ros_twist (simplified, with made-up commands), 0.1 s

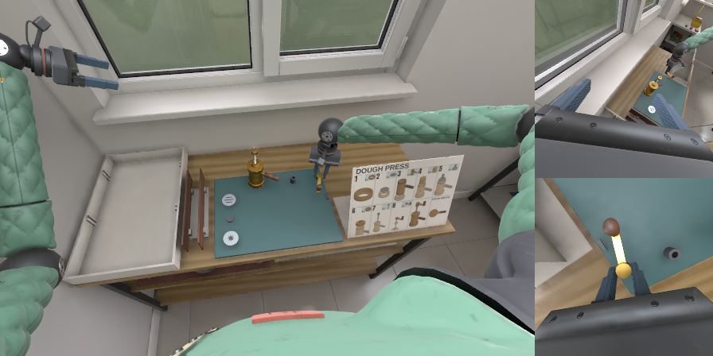R 647 -375 89, -14 7 -99, 43 91 0, 26. L 867 251 484, 28 -81 -51, -95 -31 -2, 110. Camera 137 -22 851, 58 -15 -80, -25 -97 0

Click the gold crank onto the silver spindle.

right_twist: {linear: {x: 0.060, y: 0.124, z: 0.118}, angular: {x: 0.03, y: 0.09, z: 0.69}}
right_gripper: {position: 0.016}
left_twist: {linear: {x: 0.003, y: 0.004, z: -0.003}, angular: {x: 0.00, y: 0.00, z: 0.00}}
left_gripper: {position: 0.110}
